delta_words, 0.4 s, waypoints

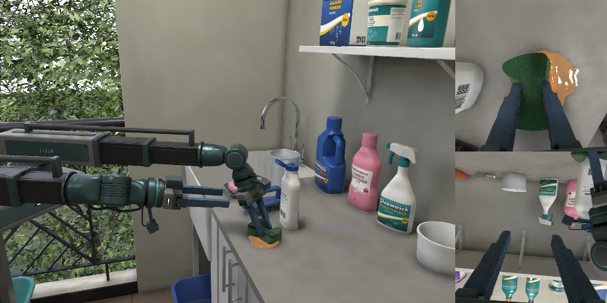R -14 351 773, 96 17 24, -24 -1 97, 56. L 113 531 944, 36 93 -9, -68 20 -71, 27. Camera 1468, 0 29 96, 100 -1 0

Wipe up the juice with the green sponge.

R right 1 down 1 tipaway 0 L right 4 near 45 tipaway 0 close 5
